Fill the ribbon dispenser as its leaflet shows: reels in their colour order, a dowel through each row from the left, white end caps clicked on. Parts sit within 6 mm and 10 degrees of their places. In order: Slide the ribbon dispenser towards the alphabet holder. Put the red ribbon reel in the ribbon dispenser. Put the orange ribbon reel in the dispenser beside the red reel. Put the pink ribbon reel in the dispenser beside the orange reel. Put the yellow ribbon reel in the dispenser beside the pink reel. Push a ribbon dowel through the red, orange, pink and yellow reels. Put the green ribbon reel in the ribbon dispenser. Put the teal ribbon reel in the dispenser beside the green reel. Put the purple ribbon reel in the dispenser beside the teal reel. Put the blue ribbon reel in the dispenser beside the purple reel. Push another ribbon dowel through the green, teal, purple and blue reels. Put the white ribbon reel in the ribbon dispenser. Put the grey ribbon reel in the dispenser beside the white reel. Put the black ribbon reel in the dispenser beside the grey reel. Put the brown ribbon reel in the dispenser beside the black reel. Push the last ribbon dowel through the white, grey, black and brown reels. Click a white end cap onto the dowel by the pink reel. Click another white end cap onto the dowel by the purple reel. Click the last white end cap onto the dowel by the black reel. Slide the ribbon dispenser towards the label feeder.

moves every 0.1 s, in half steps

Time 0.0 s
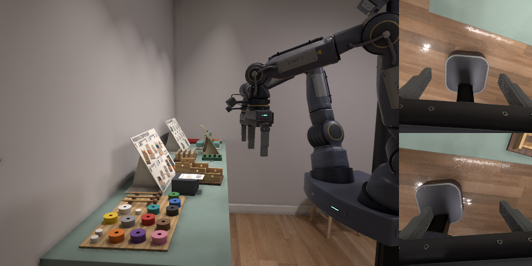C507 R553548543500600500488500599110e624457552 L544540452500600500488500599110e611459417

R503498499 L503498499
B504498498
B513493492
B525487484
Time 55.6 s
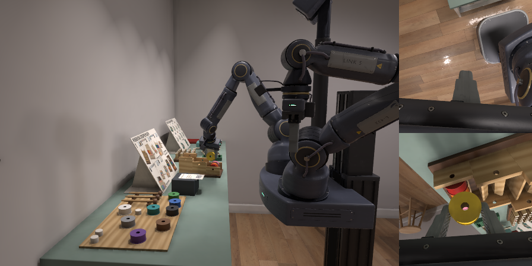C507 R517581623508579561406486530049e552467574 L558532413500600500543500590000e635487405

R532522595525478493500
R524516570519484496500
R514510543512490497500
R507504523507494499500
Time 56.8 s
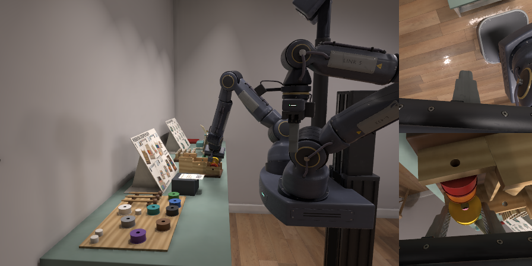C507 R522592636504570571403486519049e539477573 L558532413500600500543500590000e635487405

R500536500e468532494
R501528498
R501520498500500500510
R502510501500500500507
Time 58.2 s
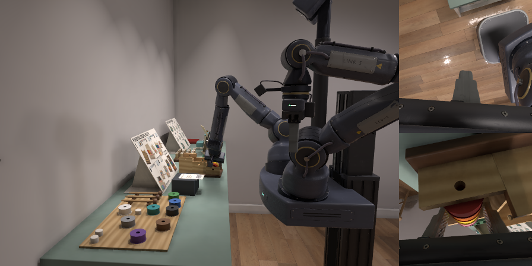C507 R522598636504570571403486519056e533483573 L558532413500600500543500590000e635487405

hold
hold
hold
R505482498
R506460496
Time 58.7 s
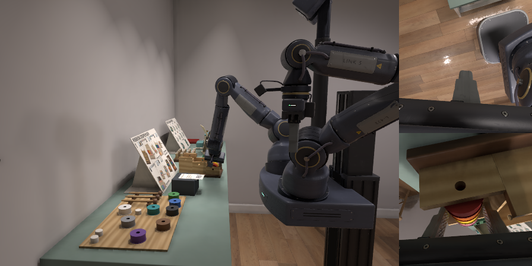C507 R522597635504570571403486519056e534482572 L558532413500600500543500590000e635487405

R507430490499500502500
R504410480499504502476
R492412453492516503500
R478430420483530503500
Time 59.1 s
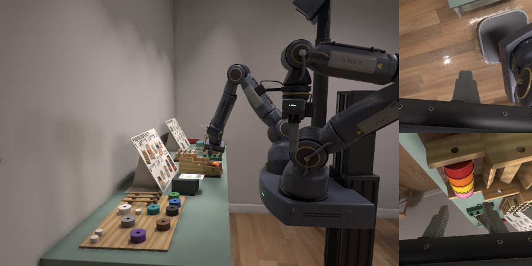C507 R522580630506572569404485524049e549468571 L558532413500600500543500590000e635487405

R464454399478540505500
R455472384475546507500
R450484381474548508500
R447492382475548511500
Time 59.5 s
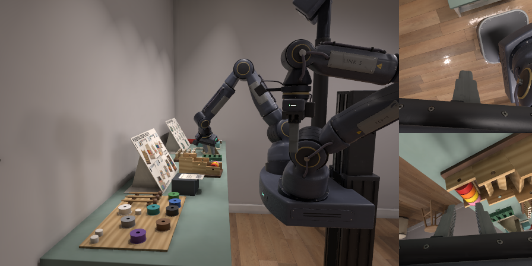C507 R513573606521583552418487555032e552466568 L558532413500600500543500590000e635487405

R438498383476546514500
R434506388478544514500
R430514392480544515500
R425520392481544518500
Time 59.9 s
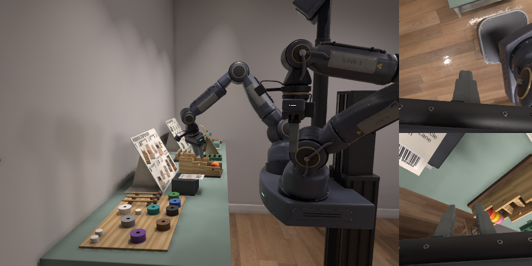C507 R498573582525592529442490581032e544470564 L558532413500600500543500590000e635487405

R425522397483542519500
R422524395483540519500
R420528399485540520500
R419530401487538520500
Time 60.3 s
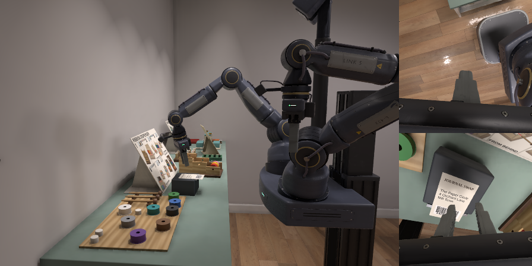C507 R481578559518598512471494595032e535477558 L558532413500600500543500590000e635487405

R420530405488538521500
R421530408491538520500
R429528418494532519500
R443524435495524517500
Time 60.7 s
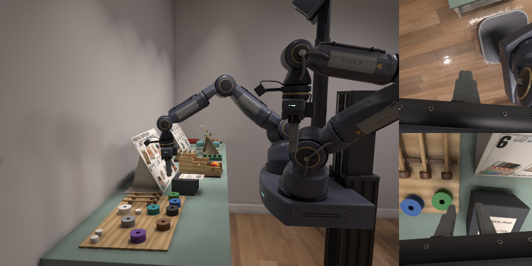C507 R464585540506600502497498600032e527486549 L558532413500600500543500590000e635487405

R459518455496518514500
R470512469499514508500
R485506485
R497502497499502502500
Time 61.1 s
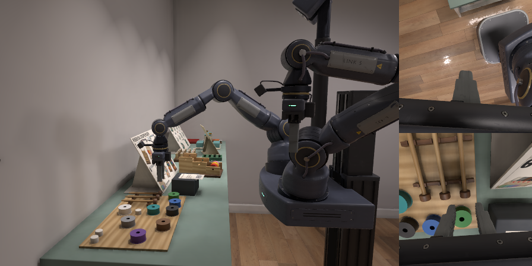C507 R457588532500600501508499600032e524491544 L558532413500600500543500590000e635487405

hold
hold
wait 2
R503498503
hold
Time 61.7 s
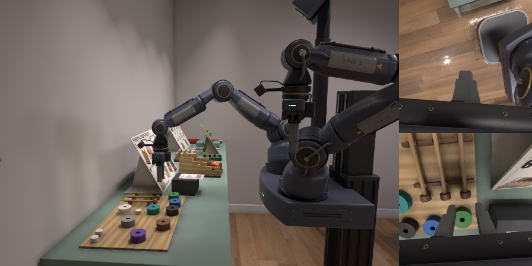C507 R457588532500600500508500600032e524491544 L558532413500600500543500590000e635487405

R501498503
hold
R501500503
R501502503
R502516501
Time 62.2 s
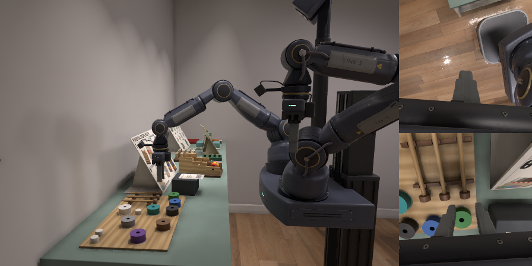C507 R456588533500600500508500600032e524491545 L558532413500600500543500590000e635487405

R502532501
R504546502
R504552502
R503546499
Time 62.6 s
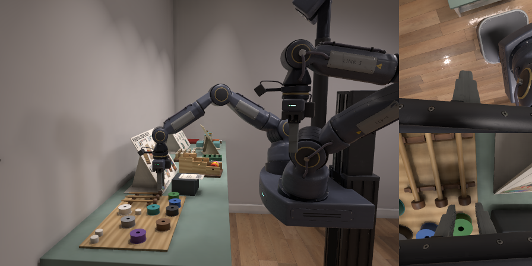C507 R457597533500600500508500600032e521496544 L558532413500600500543500590000e635487405

R502538501
R502532501
R502524501
R502512501
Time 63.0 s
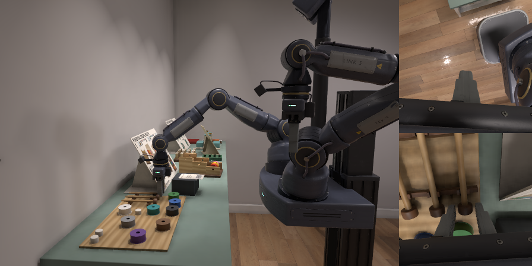C507 R457605533500600500508500600032e519500544 L558532413500600500543500590000e635487405

hold
hold
R502498501498500499468
hold
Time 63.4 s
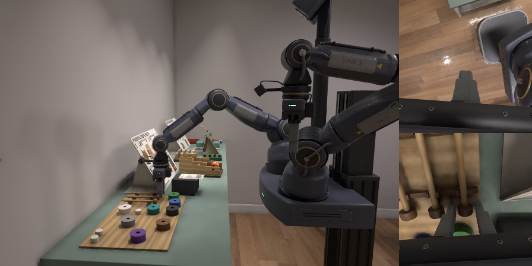C507 R457605533500600500508500600032e519500544 L558532413500600500543500590000e635487405

R501500503
hold
hold
hold
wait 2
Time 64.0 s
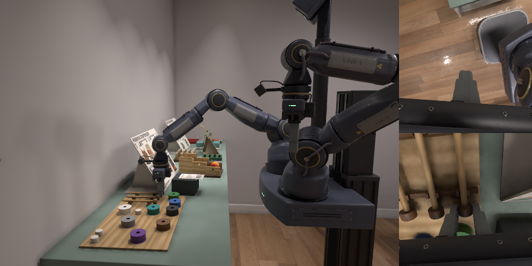C507 R457605533500600500508500600022e519500544 L558532413500600500543500590000e635487405

R502480501
R505456502502502501500
R519430506499504502500
R538414513497508501500
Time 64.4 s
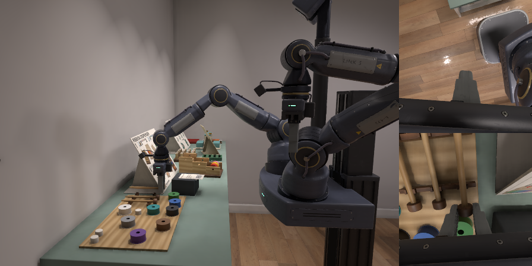C507 R458597533499600500509500600022e522494545 L558532413500600500543500590000e635487405

R571420523495514498500
R597438532492518499500
R614450540491522500500
R620458540489524500500
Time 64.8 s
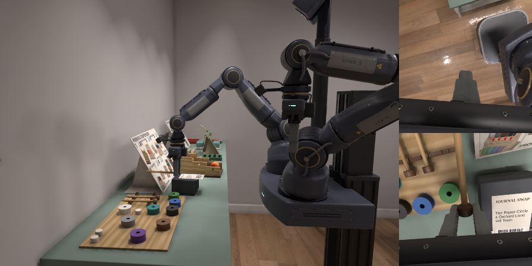C507 R477582539498600495522506597022e538474552 L558532413500600500543500590000e635487405

R616464540487530499500
R612468543485536500500
R601476545479546502500
R585486544478552505500
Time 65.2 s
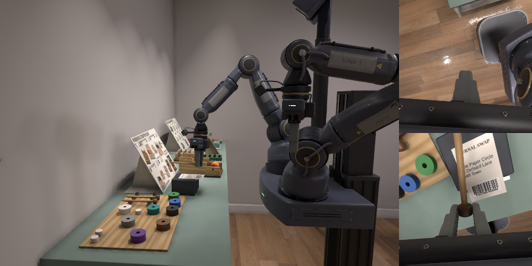C507 R501576548494598484548517586022e558461565 L558532413500600500543500590000e635487405

R562494538479554508500
R544500535480556511500
R529504533481556513500
R520506533480556515500
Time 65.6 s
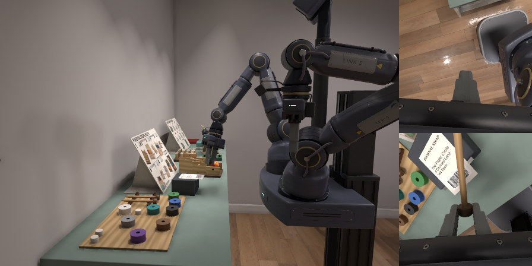C507 R511575555477594474576534556022e573458574 L558532413500600500543500590000e635487405

R511508529484552517500
R506510527486550516500
R504508519491538511500
R502506514497524507500
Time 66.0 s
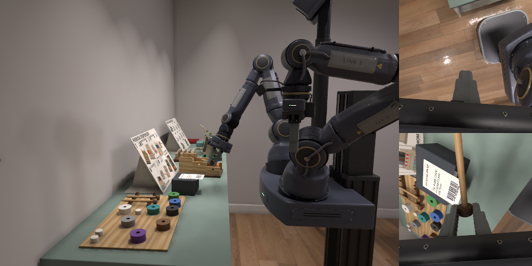C507 R513577561458588477585547522022e578459582 L558532413500600500543500590000e635487405

R501504507498514505500
R501502507498512505500
R503504508498514505500
R501504507498514505500
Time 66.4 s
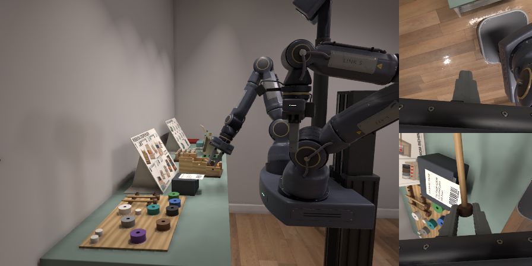C507 R514578563452585481585551512022e580462588 L558532413500600500543500590000e635487405

R501504507498514505500
R501502507498512505500e515524546
R493504516496522509500
R481510533495540515500
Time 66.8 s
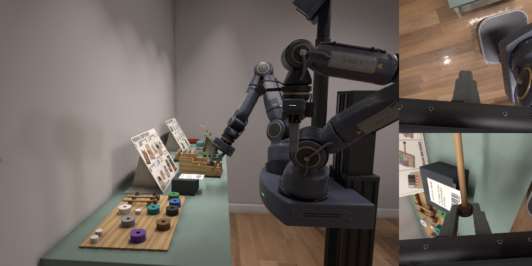C507 R513580565446583486584555500022e583468599 L558532413500600500543500590000e635487405

R467514544497554523500
R460518550498556525500
R471532546499548522500
R491550540501532513500
